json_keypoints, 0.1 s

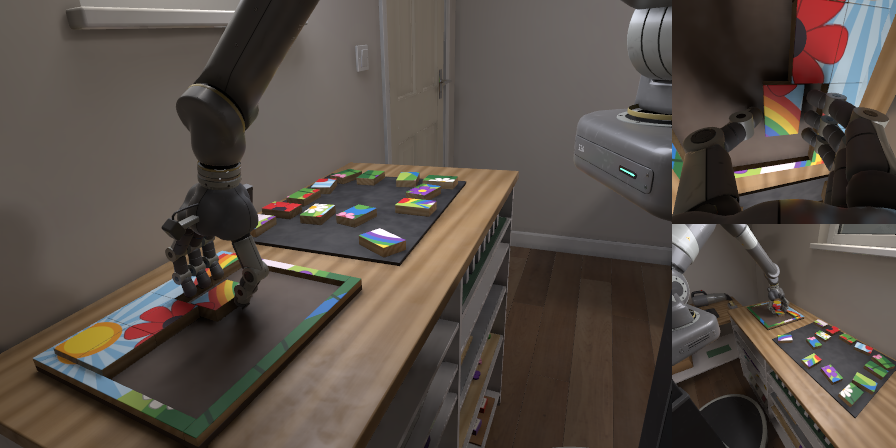R 703 -4 46, 18 -9 -98, 87 -44 20, 57, tips 0 -42 176, 30 38 178, 0 38 179, -30 39 178. Base. Camera 448 625 385, 10 -93 -36, -99 -7 -8
{"arm": {"points": [681.5, 6.0, 164.0, 669.3, 12.6, 38.7, 736.8, -21.5, 54.1], "thumb": [0.0, -42.2, 175.9], "index": [30.3, 38.2, 178.4], "middle": [0.0, 38.4, 178.5], "ring": [-30.3, 38.6, 178.1]}, "base": [0.0, 0.0, 0.000]}

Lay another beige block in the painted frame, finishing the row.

{"arm": {"points": [685.9, 3.7, 164.5, 674.7, 9.9, 38.7, 744.1, -25.3, 56.1], "thumb": [0.0, -43.0, 175.9], "index": [30.3, 39.8, 178.4], "middle": [0.0, 40.0, 178.5], "ring": [-30.3, 40.1, 178.1]}}
